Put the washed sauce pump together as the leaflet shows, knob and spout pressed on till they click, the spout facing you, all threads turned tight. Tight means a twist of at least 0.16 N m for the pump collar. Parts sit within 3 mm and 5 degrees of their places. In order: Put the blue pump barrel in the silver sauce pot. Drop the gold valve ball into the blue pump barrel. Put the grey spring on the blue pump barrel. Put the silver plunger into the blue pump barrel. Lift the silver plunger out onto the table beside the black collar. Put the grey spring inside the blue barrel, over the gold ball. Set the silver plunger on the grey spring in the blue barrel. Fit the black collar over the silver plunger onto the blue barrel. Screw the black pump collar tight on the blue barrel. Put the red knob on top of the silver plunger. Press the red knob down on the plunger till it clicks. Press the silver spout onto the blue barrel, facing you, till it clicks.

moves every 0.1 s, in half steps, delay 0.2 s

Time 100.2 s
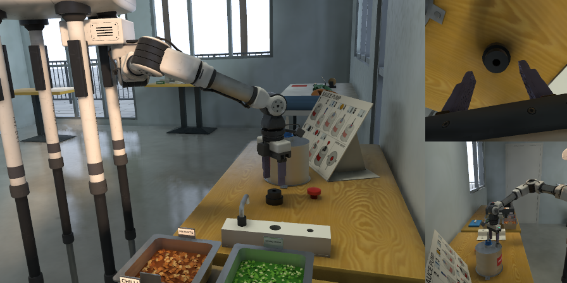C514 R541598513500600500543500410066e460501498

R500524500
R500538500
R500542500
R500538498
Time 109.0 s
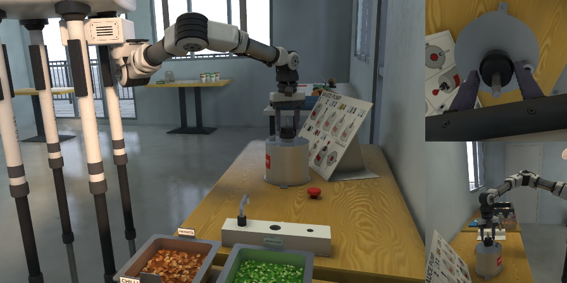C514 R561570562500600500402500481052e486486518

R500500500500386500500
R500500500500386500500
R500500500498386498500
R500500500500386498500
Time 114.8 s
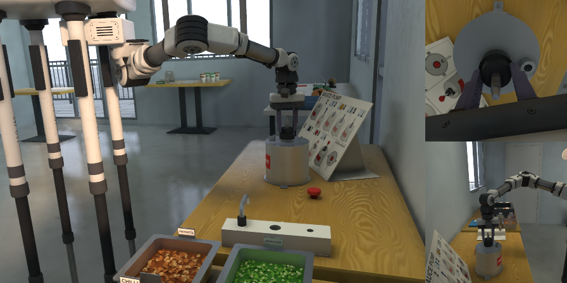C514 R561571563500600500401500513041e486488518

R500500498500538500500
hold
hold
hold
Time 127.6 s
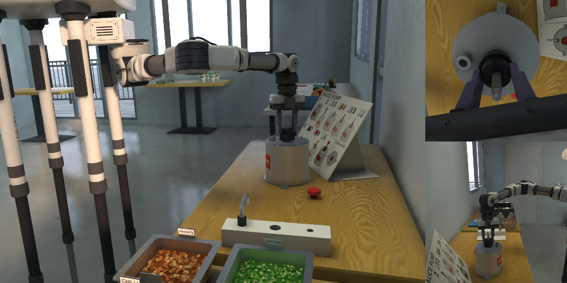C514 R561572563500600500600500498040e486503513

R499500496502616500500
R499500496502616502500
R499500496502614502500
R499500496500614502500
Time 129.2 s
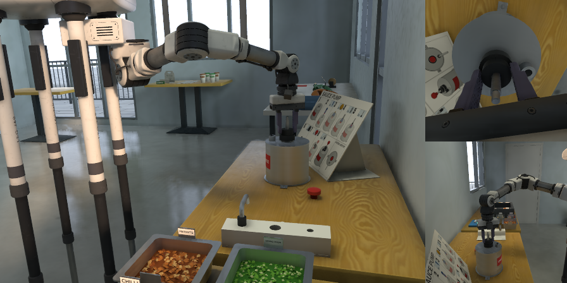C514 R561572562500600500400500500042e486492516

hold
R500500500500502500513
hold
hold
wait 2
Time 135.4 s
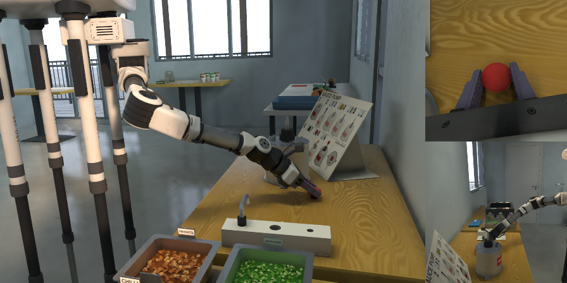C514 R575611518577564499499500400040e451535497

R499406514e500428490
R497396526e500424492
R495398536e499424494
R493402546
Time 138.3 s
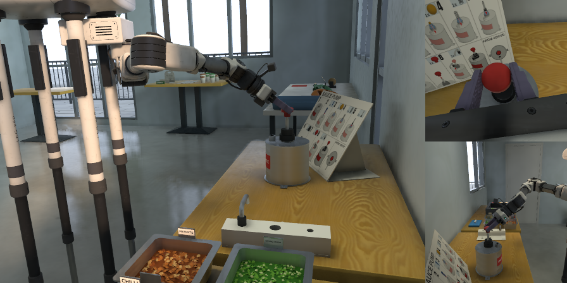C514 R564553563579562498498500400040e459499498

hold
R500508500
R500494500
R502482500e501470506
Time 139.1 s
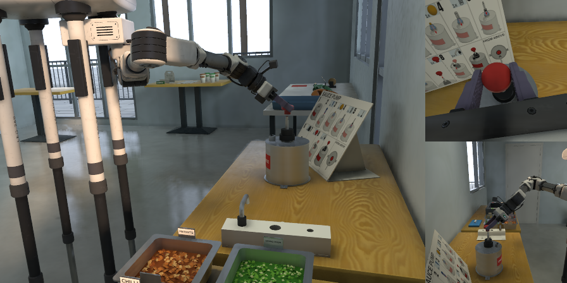C514 R564551563577564499498500400040e459495499

hold
hold
R500508500
R500518500
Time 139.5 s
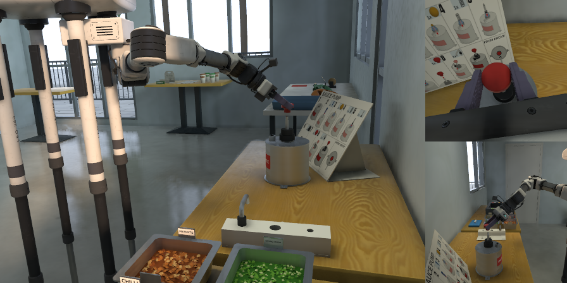C514 R564550563577564499498500400040e458494499

R502520500
R500518500
R498520500
R496522499
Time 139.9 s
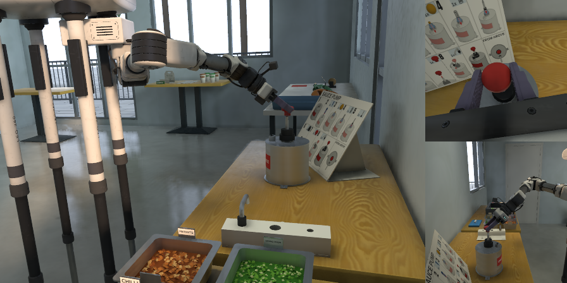C514 R564553563577564499498500400040e459497498

R498522500
hold
hold
R500506500
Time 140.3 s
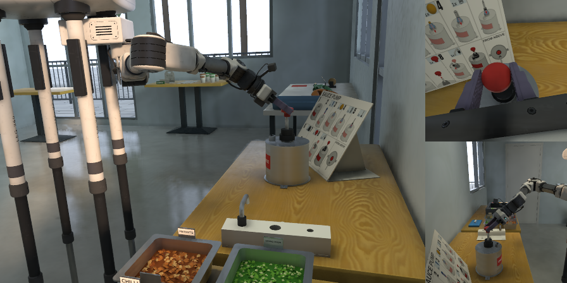C514 R564554563578562499498500400040e459499498

R500492500e503476507
R502482500
R502472500
R500482500
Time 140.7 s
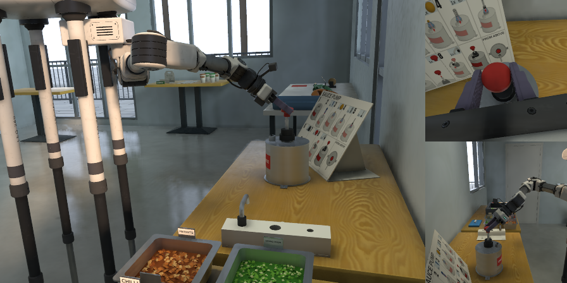C514 R564553563577564499498500400040e459498498

hold
hold
hold
hold
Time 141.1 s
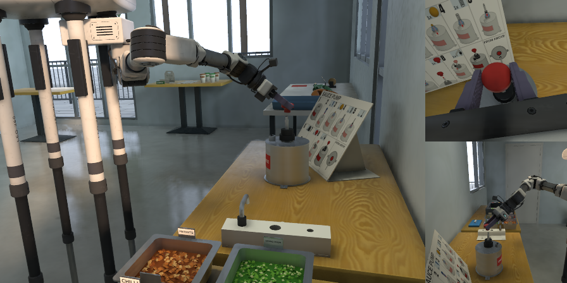C514 R564550563577564499498500400040e458495499

R498508502
R496516501
R496520501
R498518500
R500522498
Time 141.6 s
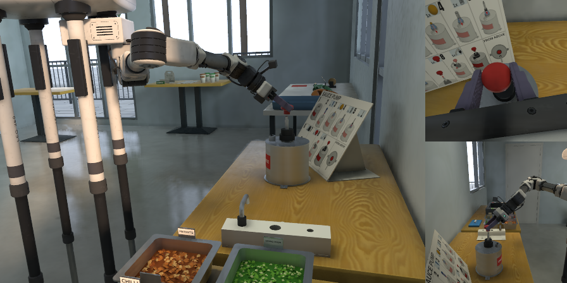C514 R564552563577564499498500400040e459496499

R502522498
R502516500
hold
hold
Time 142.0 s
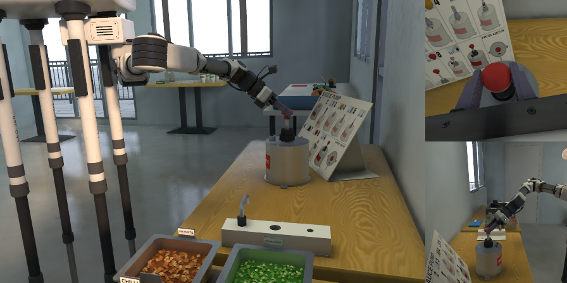C514 R564556563577564499498500400040e459499498

R500502500500500502512
hold
hold
hold
R500498500
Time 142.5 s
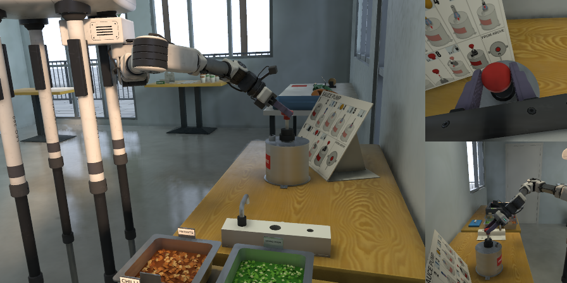C514 R564556563577564498498500400042e459500498

R498484500e496482501
R496468499e491470502
R496464501e491470502
R496470501e490478500
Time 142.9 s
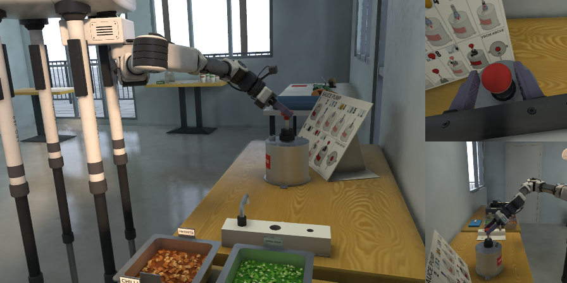C514 R564555563577564498498500400052e459499498

R498484500e494484501
Re496494499
hold
R500500500500500500460
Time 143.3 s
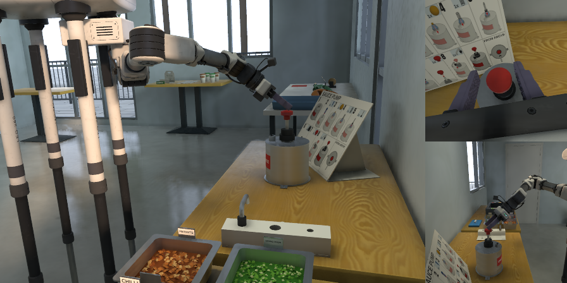C514 R563549563577564499498500400052e458494499

hold
hold
hold
hold
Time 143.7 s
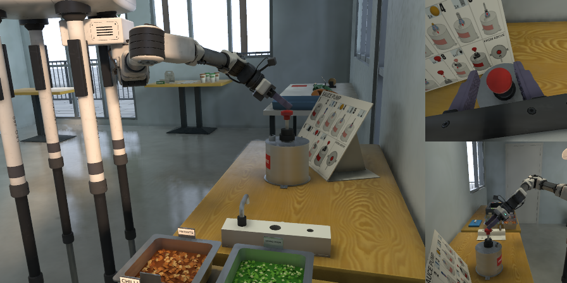C514 R563549563577564498498500400050e458494499

hold
hold
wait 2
R500510500
R500520500
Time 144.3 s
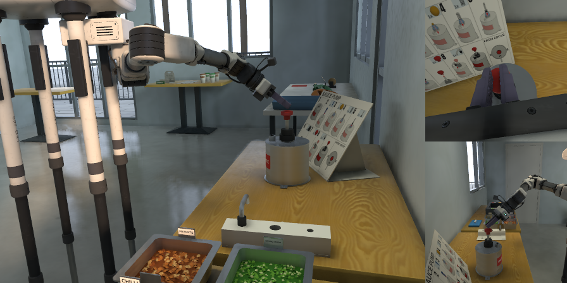C514 R563549563577564498498500400012e458494499

R502526500
R500528500
R500536500
R500542498
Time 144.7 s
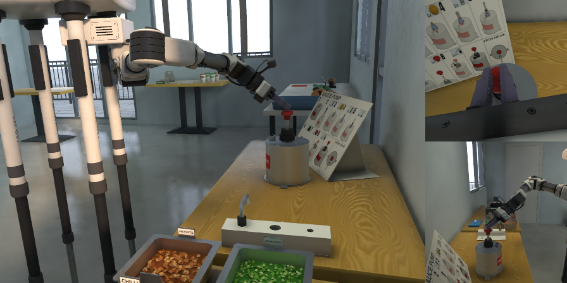C514 R563551563578563499498500400012e458496498

R500542498
hold
hold
hold
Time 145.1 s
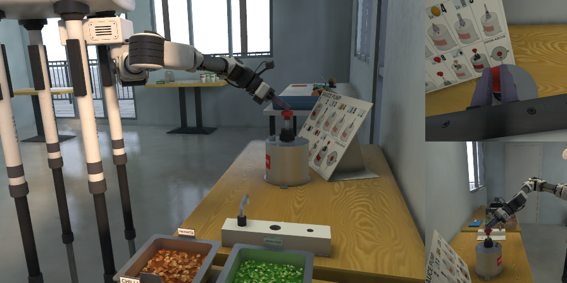C514 R563551563580561499499500400012e458498498

R502546498
R500548498
hold
hold
hold
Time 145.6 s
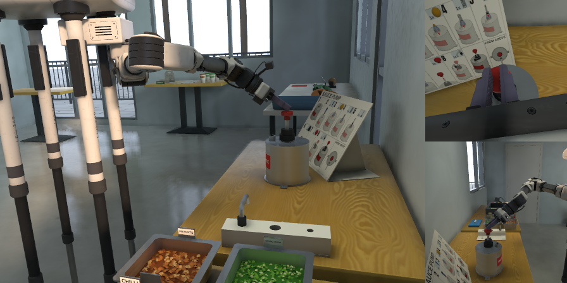C514 R563551563580560499499500400012e458499498

R502526498e509486506
R501502496502502513500e504470509
R499476485500510510500
R491456472501520506500
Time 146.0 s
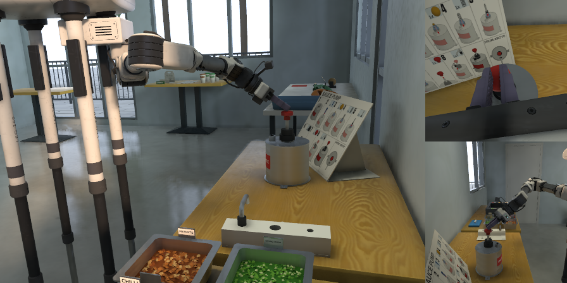C514 R562551563579561498498500400012e457498498

R475462448500530502500e476462499
R467490426500536500500
R463514415500538500500
R464522414500540500500
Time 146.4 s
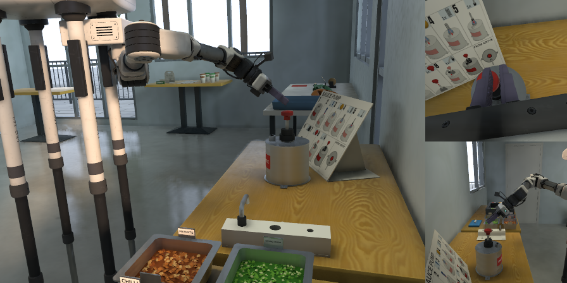C514 R559545555576564487483500401012e455491499

R463526415500540500500e473508491
R465530418500540500500
R465534420500540500500
R463534419500540500526
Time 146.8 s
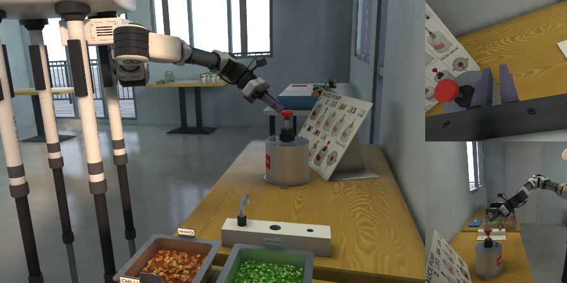C514 R552549538570563467457501410012e448493496

R463536419500540502500e485514493
R463536419500540502500
R463536419498540500500
R464536422498540500500
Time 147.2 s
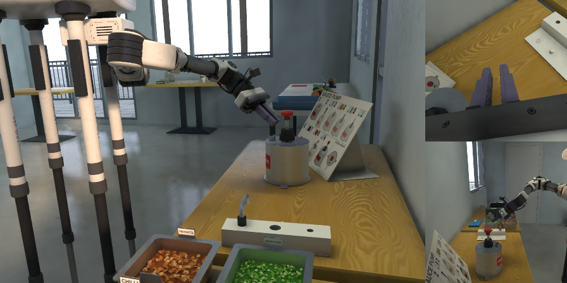C514 R544556522558564449434500425020e444496495

R464538424500540500500
R464540424500540500500
R462538423500540500500e494520497
R462538423500538500500
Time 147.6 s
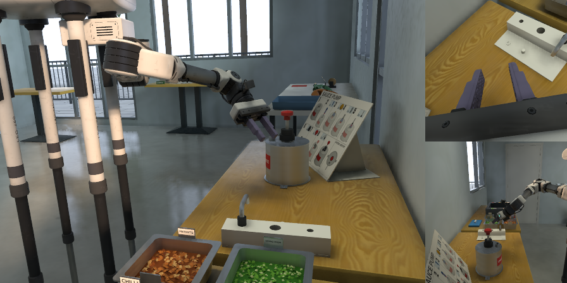C514 R536564506541564435415500447038e442501494

R464538424500538500500
R463540426500540500500
R463540428500540500500
R463538428500540502500
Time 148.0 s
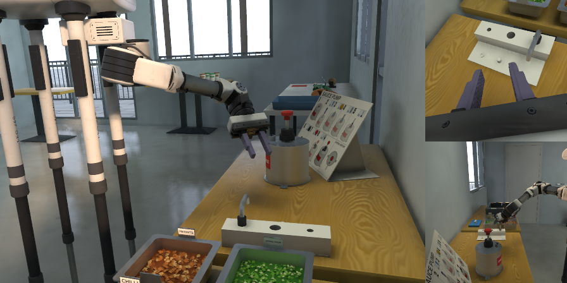C514 R529572491522563426404500471038e440506493

R463538426500540502500
R463540428500538500500
R465540430500538500500e508518500
R466538434500536500500e518498501
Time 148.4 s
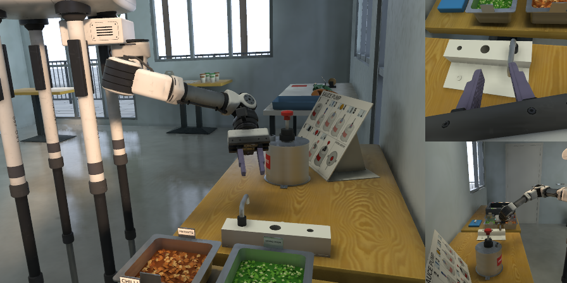C514 R521580476500563423400500499038e440512492

R474528446498530500500e520494502
R479520459498522500500
R490514480500512500500
hold
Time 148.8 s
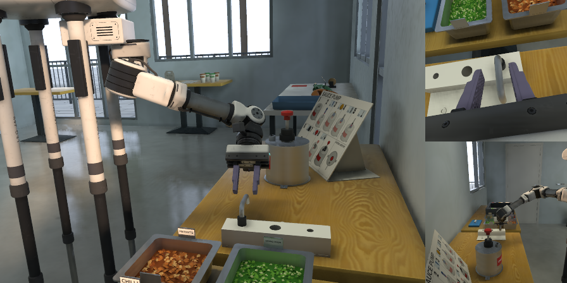C514 R515586463482563424403500523038e443514493

hold
hold
hold
R498510489
R496520479500502500500
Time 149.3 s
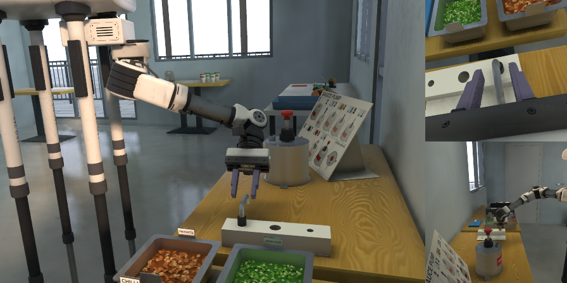C514 R514588462480563425403500526038e443515493

R494528470
R493526472
R492522476
R495518483500500500462
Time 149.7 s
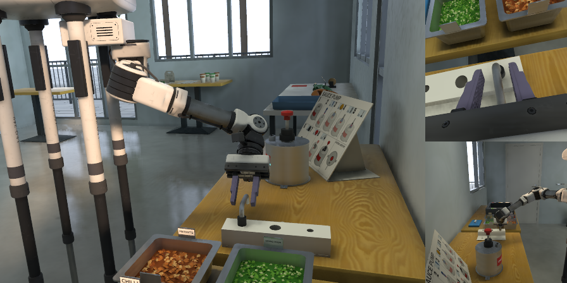C514 R513592457479563425404500527038e443517493

R498510487
R499504494
hold
hold
